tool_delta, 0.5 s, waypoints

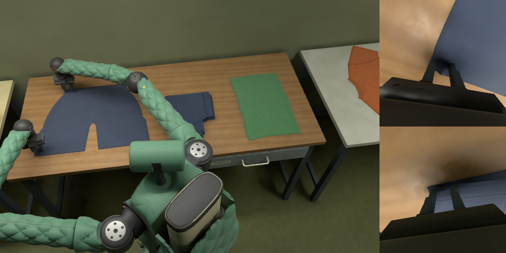R -771 1511 1434, -1 100 1, 99 0 13, 34. L -834 1512 988, 0 100 0, 95 0 31, 32. Base. Camera 1656, -1 80 60, 100 2 0

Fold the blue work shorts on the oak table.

R500506504500500500489 L500506503500500500491
